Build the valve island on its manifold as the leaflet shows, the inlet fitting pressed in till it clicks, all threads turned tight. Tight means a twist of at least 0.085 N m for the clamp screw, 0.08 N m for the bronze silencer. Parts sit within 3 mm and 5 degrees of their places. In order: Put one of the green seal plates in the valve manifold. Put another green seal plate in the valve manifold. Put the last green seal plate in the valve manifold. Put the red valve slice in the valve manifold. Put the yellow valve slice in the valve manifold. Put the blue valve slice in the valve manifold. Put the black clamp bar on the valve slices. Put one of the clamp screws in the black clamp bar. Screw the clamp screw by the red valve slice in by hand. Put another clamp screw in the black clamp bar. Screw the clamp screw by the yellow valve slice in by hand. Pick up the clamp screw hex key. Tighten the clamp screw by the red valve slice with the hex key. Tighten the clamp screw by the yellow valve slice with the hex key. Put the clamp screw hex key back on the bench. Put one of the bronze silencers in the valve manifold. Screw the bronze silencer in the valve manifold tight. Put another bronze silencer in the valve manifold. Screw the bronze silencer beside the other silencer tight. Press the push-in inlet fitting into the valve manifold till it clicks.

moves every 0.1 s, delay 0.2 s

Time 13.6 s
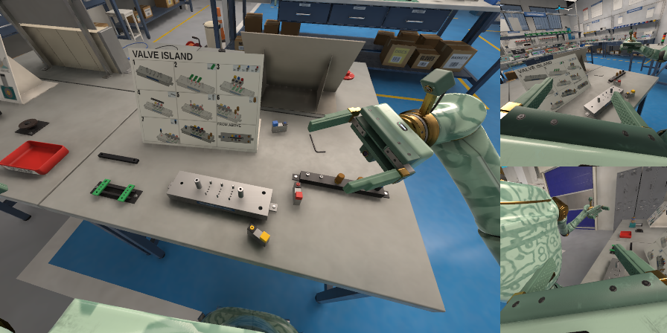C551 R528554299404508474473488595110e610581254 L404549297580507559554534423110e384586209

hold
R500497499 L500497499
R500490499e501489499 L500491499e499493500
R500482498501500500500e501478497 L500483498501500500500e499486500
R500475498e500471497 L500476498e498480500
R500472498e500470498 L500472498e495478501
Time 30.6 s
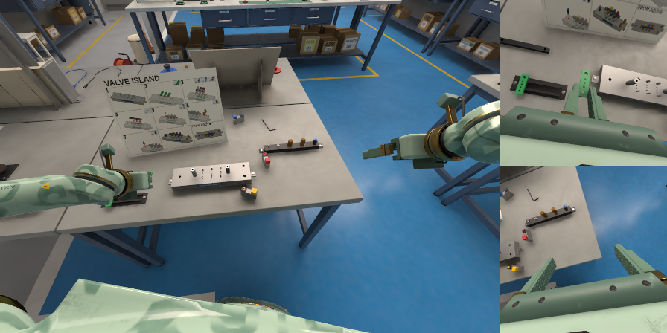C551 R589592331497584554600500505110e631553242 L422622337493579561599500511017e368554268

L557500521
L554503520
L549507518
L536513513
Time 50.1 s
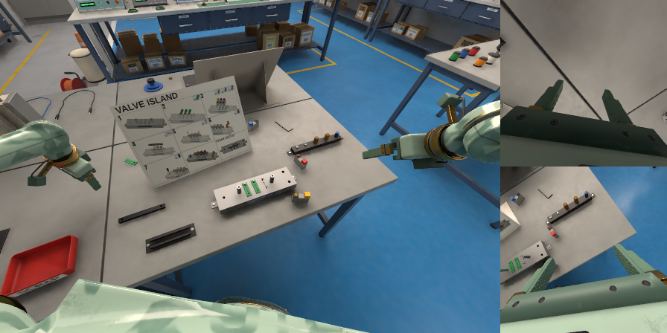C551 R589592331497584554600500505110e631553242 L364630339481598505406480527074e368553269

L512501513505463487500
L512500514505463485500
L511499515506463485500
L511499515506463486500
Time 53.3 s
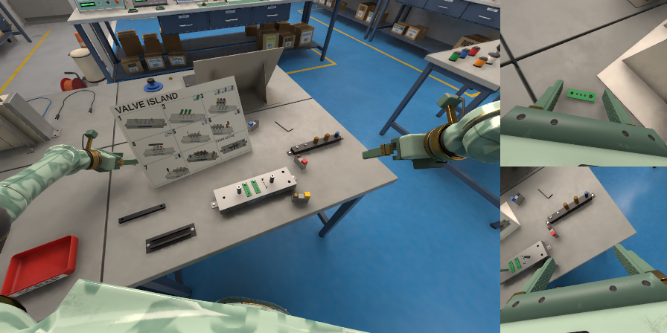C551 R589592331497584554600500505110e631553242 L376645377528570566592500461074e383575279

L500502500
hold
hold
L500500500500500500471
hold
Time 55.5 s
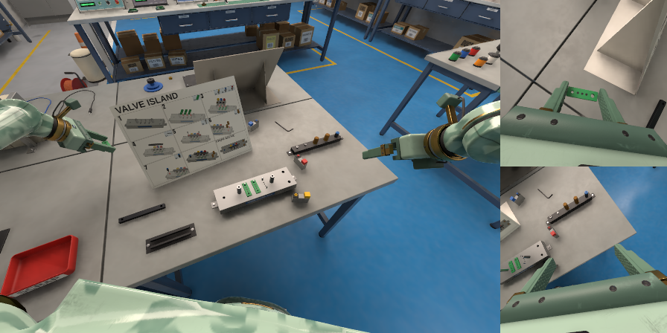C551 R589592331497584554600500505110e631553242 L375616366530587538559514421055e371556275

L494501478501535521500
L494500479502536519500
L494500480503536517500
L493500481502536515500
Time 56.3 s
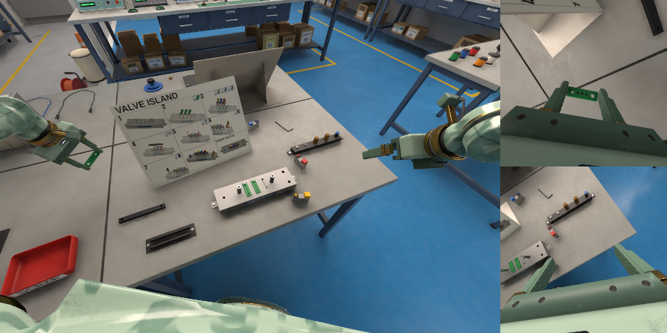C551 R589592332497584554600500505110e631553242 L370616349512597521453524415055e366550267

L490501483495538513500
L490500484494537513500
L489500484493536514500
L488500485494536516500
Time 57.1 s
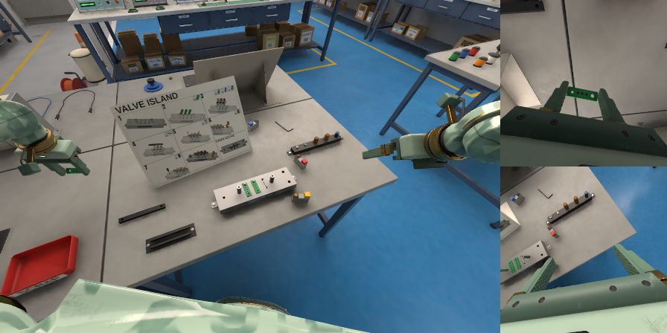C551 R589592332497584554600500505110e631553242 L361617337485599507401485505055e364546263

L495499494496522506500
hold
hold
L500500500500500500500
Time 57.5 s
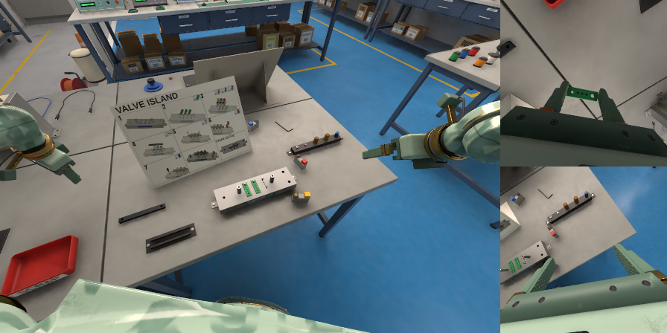C551 R589592332497584554600500505110e631553242 L359617334478597508410477537055e364543261

hold
L499500499500503500500
L497500497496515503500
L494499494492529507500
L493499493489536509500
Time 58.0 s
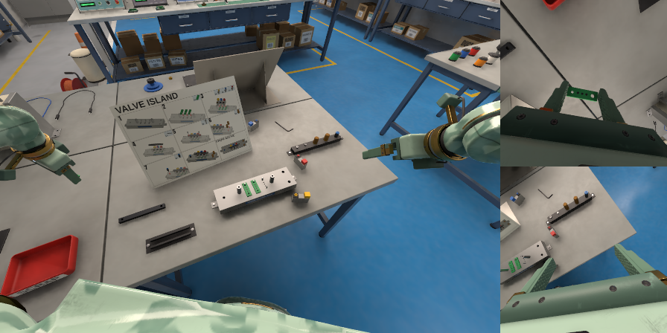C551 R589592331497584554600500505110e631553242 L359617334478597508412477541055e363543261

L492499493487536510500
L493499494486535511500
L493499496485534513500
L493498497486533516500
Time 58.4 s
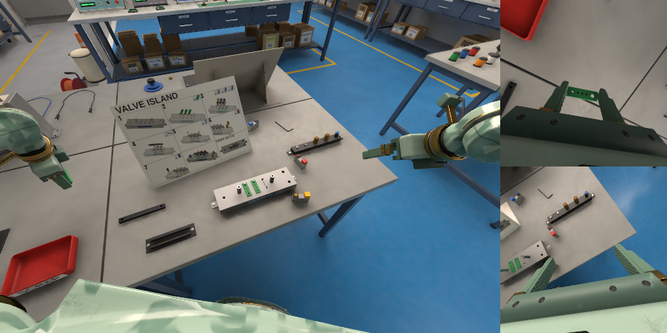C551 R589592332497584554600500505110e631553242 L356617332469595505446478581055e363543261

L492498498488533518500
L492498499490533519500
L492499500493532520500
L493508501496531519500
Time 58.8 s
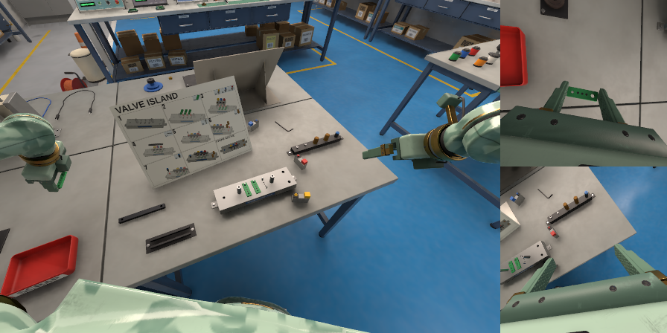C551 R589592331497584554600500505110e631553242 L353616331450586508496489599055e363544260

L495518501498526517500
L498524501499516510500
L502524501500507503500
L514513504500507500500
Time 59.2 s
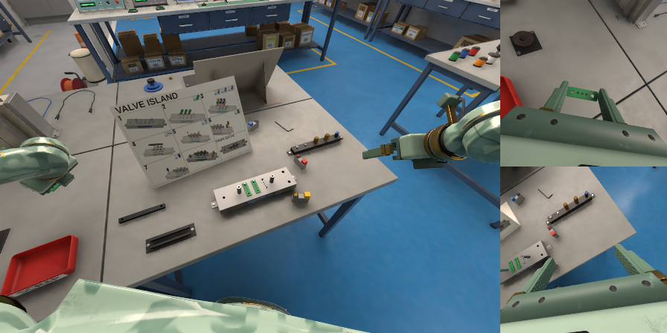C551 R589592332497584554600500505110e631553242 L350621331435572526537499593055e363545259

L528499508501512499500
L544489513500519499500
L554487516499524498500
L558487518499526498500
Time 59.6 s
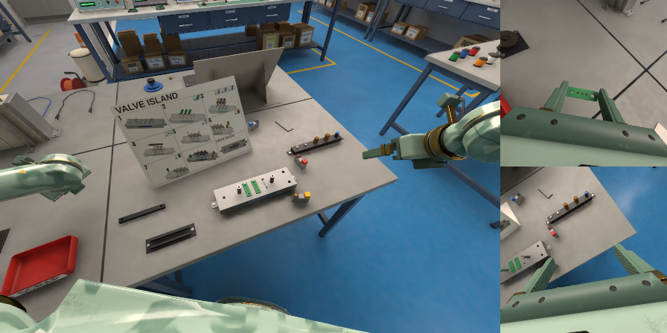C551 R589592332497584554600500505110e631553242 L361624334441572538554499584055e363547260

L560486518499527498500
L561486517499527498500e502503506
L561486517499527499500e503505509
L562486517499527499500
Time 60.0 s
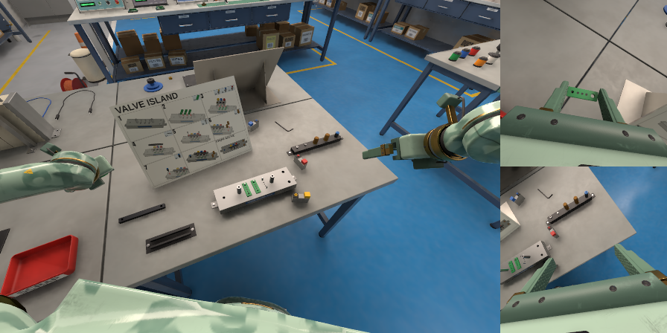C551 R589592332497584554600500505110e631553242 L382619340458573553578499562055e364548261

L561486516499527499500
L562485515499527499500
L561486515498526499500
L559487514498526499500
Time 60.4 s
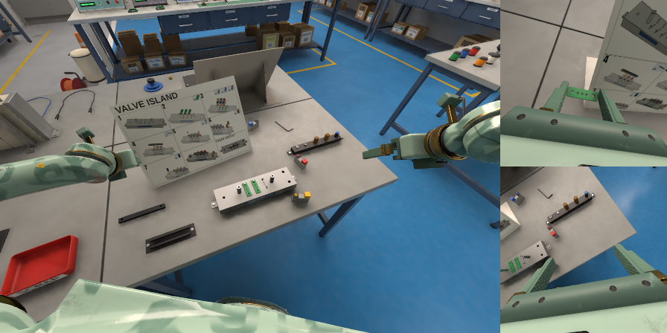C551 R589592331497584554600500505110e631553242 L408613347481574564596500528055e367553266

L555487513499524499500
L543489510499519499500
L529493506499513499500
L515496503500507499500
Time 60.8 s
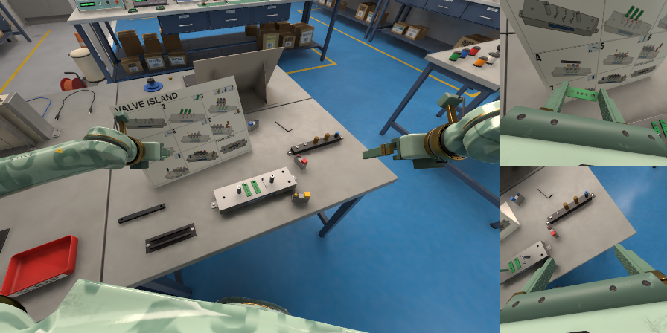C551 R589592331497584554600500505110e631553242 L431607352505576565600500493055e372558274

hold
hold
hold
hold
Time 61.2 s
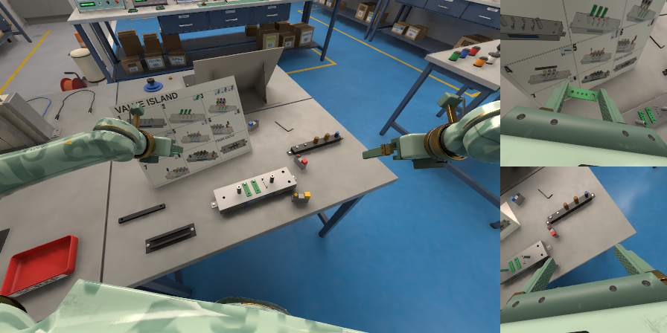C551 R589592331497584554600500505110e631553242 L437606353511576564599499484055e373559276

hold
B501498499
B503493497
B506484494
B510474491
B513466488
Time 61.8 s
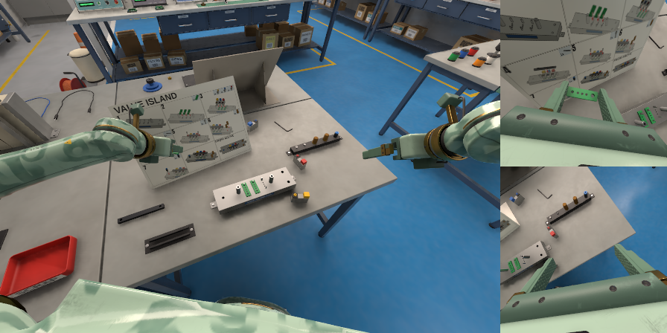C551 R589591331497584554600500505110e632553242 L437606354511576564599498484055e374559276

B516458485
B518451483
B520446481
B522441479
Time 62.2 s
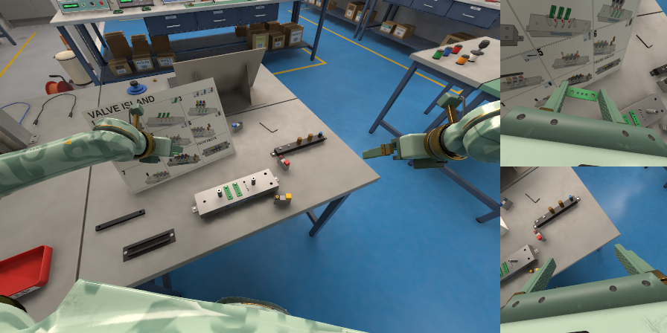C551 R589592331497584554600500505110e632553242 L437606353511576564599499484055e373559276

B524437477
B525434476
B525431476
B525431476
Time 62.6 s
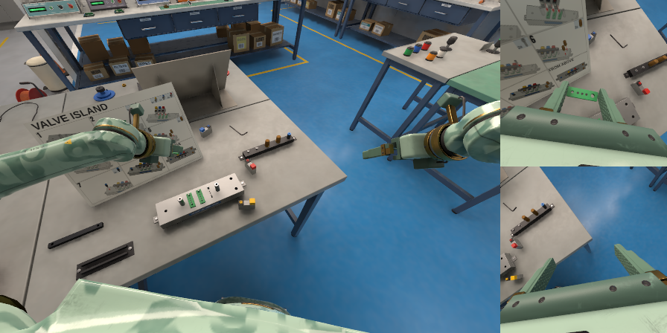C551 R589592331497584554600500505110e632553242 L437606353511576564599499485055e373559275

B524434476
L499500499 B524437477
B523439479
B520445481
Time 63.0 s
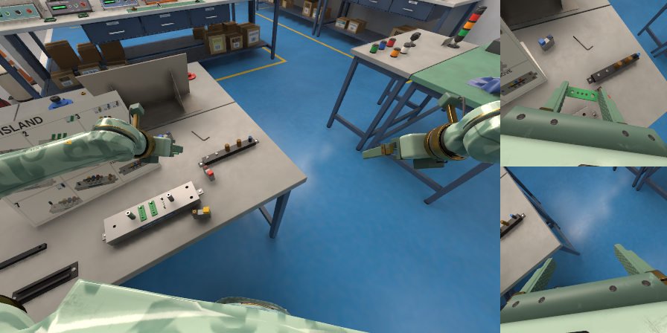C551 R589592331497584554600500506110e635553242 L437606353511576564599499485055e377559277

B518451482
L498499498500500500500 B516458485
B514465488
B510474491
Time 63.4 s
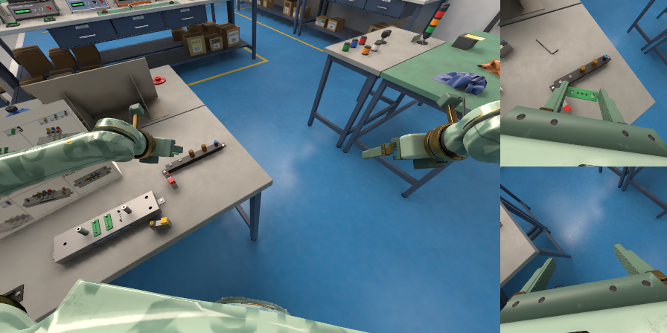C551 R589592332497584554600500506110e633553242 L437606353511576564599499485055e375559277

B507482493
B503491497
hold
hold
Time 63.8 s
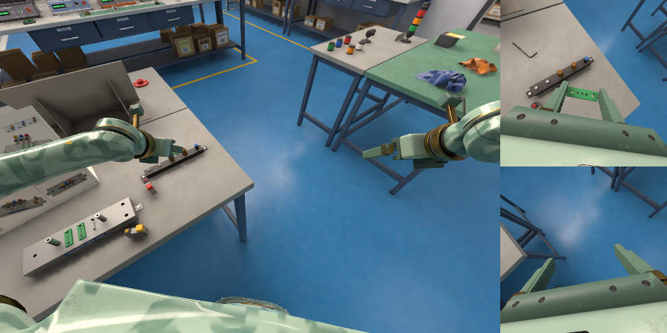C551 R589592331497584554600500506110e631553242 L436606353510576564599499485055e372559276

hold
hold
L488502492500488500500
L475505485501476500500
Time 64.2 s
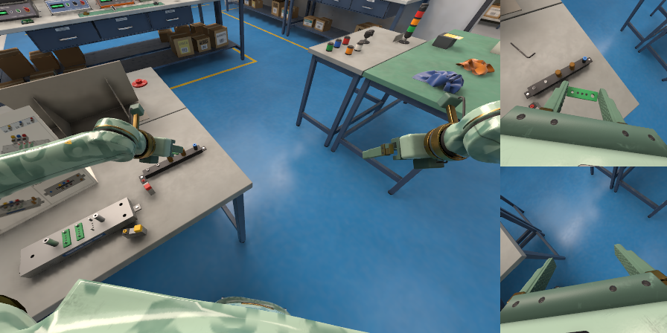C551 R589592331497584554600500505110e631553242 L437606353511576564599499485055e373559275

L467507479501467500500
L464508476501464501500
L463509475501462501500
L463509474501462501500
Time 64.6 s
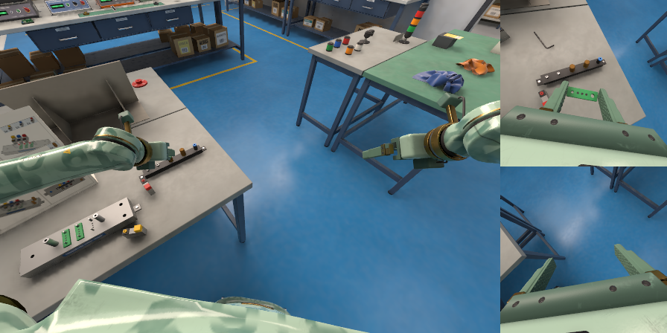C551 R589592331497584554600500505110e631553242 L427608347489576564598498519055e372560273

L462509473501461502500
L463508473500462502500
L464508472500462502500
L465508471500461502500
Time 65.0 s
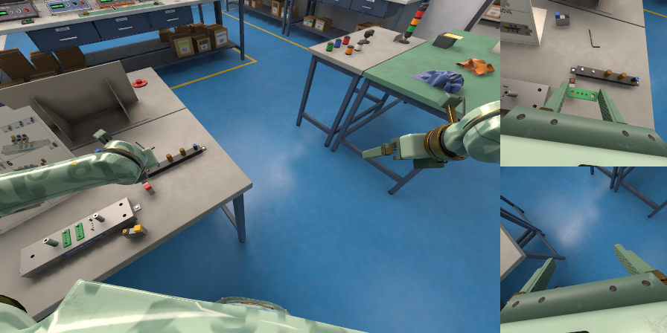C551 R589592331497584554600500505110e631553242 L409613335453575548570498571055e373564273

L465509470500461502500
L466509470500462502500
L466508469500462502500e496485504
L468508469499462502500e495480505
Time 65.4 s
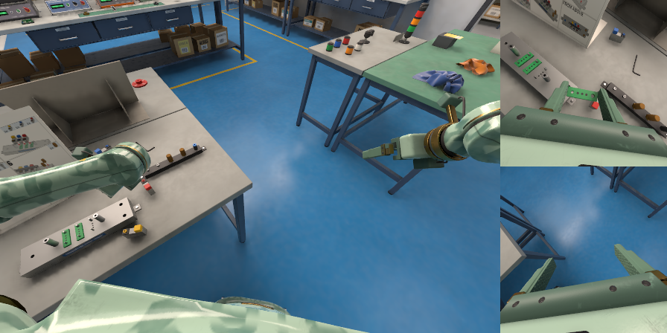C551 R589592331497584554600500505110e631553242 L395616323434573517523499597055e373565272

L469508469499461501500
L470509469499462501500
L472513471500464501500
L476518474500467501500
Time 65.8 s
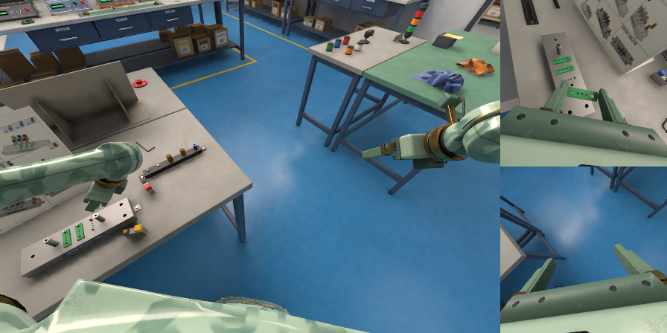C551 R589592332497584554600500505110e631553242 L384620312433572484476499597055e371558273

L485521484500480501500
L494519494500492500500
L500512499
hold
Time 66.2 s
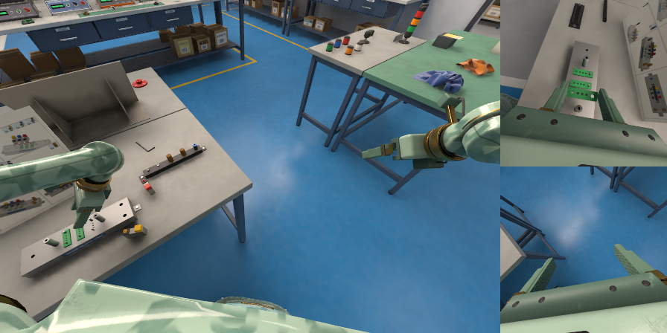C551 R589592332497584554600500505110e631553242 L375629304443571459441499581055e371559272

L500500500500501500500
hold
L500500500
L500503500
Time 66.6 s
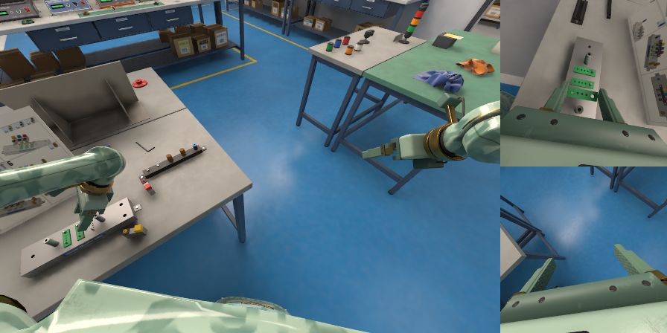C551 R589592332497584554600500505110e631553242 L375630304443571459441499581055e371560272

L500508499500501500500
L500512499
L500513499
L500512500
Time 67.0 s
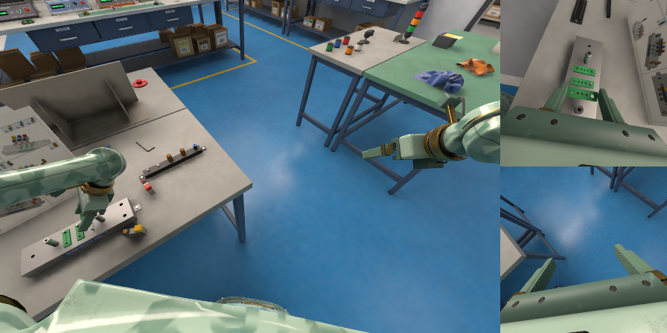C551 R589592332497584554600500505110e631553242 L375632304443571460442499581055e372561272

L500510500
L500509500
L500509499
L500506499
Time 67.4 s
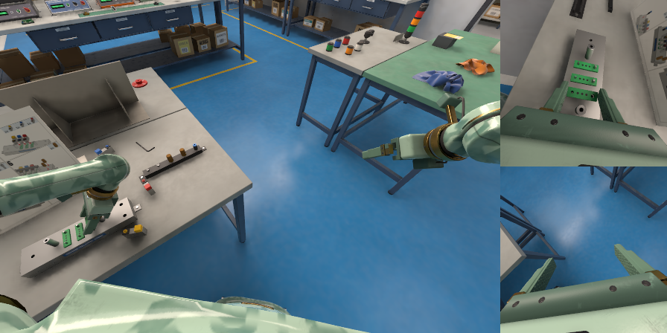C551 R589592332497584554600500505110e631553242 L375637304443571460442500581055e373564272

hold
hold
L500500500500500500510
L500500500500500500509
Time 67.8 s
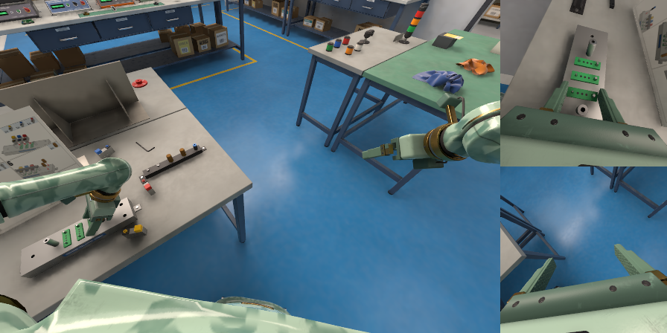C551 R589592332497584554600500505110e631553242 L375639304443571460442499582055e374565272

hold
hold
L500497500
L502485499501497499500
L505474498503491498512
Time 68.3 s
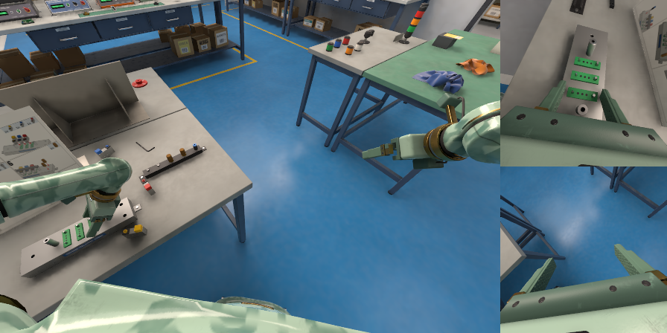C551 R589592332497584554600500505110e631553242 L375639304443571460442499582064e374565272

L512478496507480497500
L519489495510469495500
L522497495512463496500
L522499496513461497500
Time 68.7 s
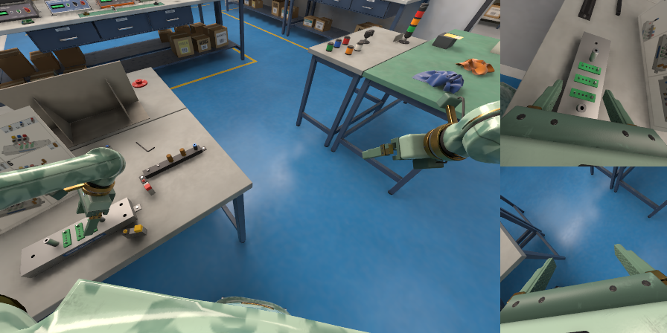C551 R589592332497584555600500505110e631553242 L379631303454576455427496569076e371559271

L522501498513461498500
L521501500512462500500
L521501503510461500500
L520501506509461500500
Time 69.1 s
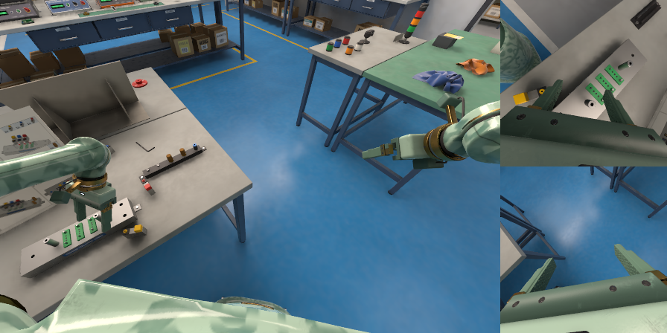C551 R589592332497584554600500505110e631553242 L389631302486587453401491512076e368554268

L519500510508460500500
L519500512506460499500
L517500515506460498500
L516500518505460497500
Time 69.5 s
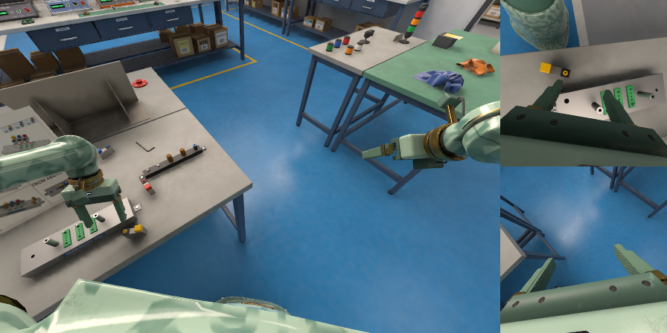C551 R589592332497584554600500505110e631553242 L396632305508591460407492463076e366551266

L515498521505460497500
L513496523504460496500
L511495525503460495500
L509493527502460495500
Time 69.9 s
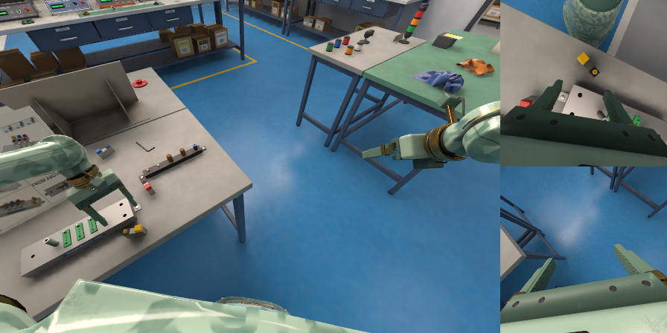C551 R589592332497584554600500505110e631553242 L403631312529593477442498418076e365549263

L506491528501460494500
L505489530500461492500
L503488531501462490500
L501486533502461489500
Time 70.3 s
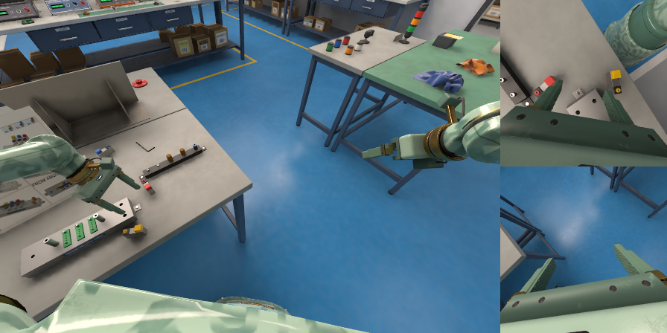C551 R589592332497584554600500505110e631553242 L407628323544590500496502400076e364546262

L499487533504461489500
L499491532505463489500
L499503523504474493500
L499513512503487497500
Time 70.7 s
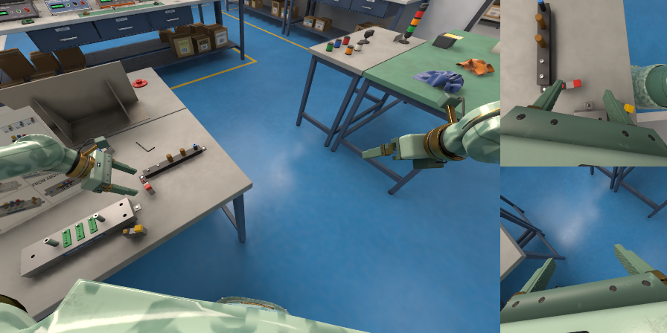C551 R589592332497584554600500505110e631553242 L407623337549582529550500413076e363544260

L499512504502495499500
hold
hold
L501500499500500500500
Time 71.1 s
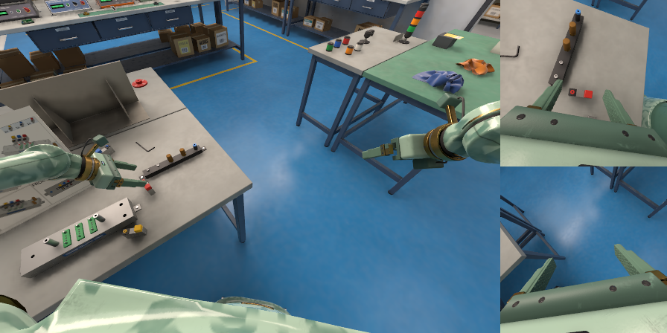C551 R589592332497584554600500505110e631553242 L407627342547578540565500424076e364546260

L500500500
L500500500
L500501500
L501510501500498500500
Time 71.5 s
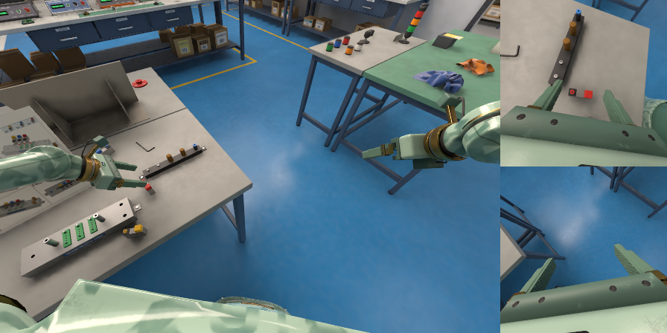C551 R589592332497584554600500505110e631553242 L407627342547578540565500424076e364546260

L501520501500496500500
L501526501500496500500
L501526501
L500521500
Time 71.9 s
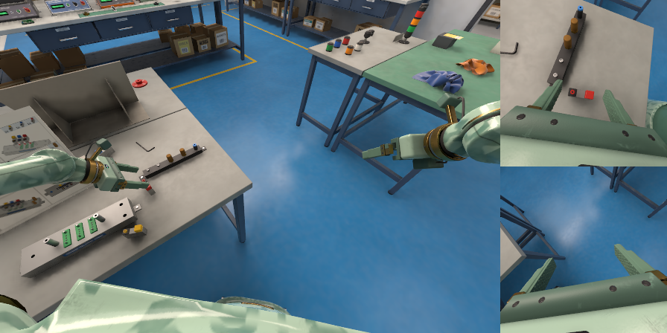C551 R589592332497584554600500505110e631553242 L407634342546578542568500427076e365551262

L500515500
L500508499
hold
hold
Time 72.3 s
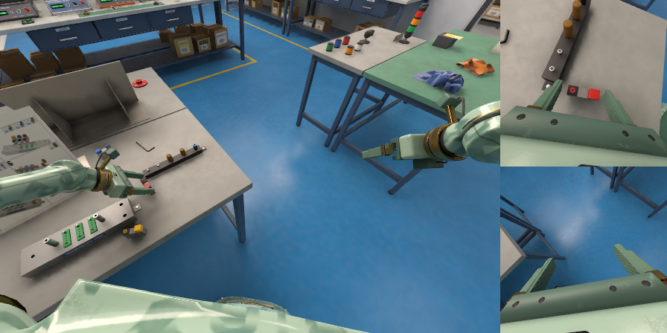C551 R589592332497584554600500505110e631553242 L408640343546578542568500427076e366555263

hold
hold
hold
L500499501
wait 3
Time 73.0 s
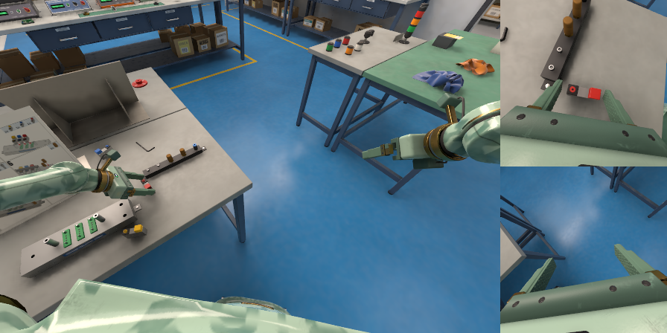C551 R589592332497584554600500505110e631553242 L407641343545578543568500427076e366555263

L501500499500500500469
hold
hold
hold
